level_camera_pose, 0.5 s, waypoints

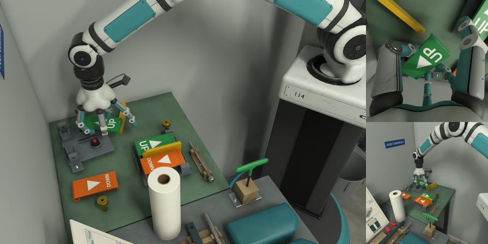R -242 673 703, 0 100 0, -27 0 -96, 55, tips 0 -41 146, 89 -29 145, 16 24 145, -19 31 145, -99 -33 140. Base. Camera 754, 0 69 73, 100 0 0
R440668426500600500473500404055t500500500i500500500m500500500r500500500l500500500 B500500500

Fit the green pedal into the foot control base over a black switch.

R431671418500600499531500405040t500522492m496482492r503488496
